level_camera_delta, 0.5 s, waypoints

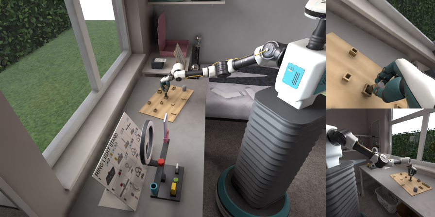R -21 910 1369, 0 100 0, -89 0 45, 9, tips 16 33 125, 22 56 126, 2 58 126, -10 40 66, -22 39 59. Base. Camera 1002, -3 63 78, 100 4 0

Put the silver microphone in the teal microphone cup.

R500472497500500500491t500523491i498490496m502487493r500500499l500500500 B500500500
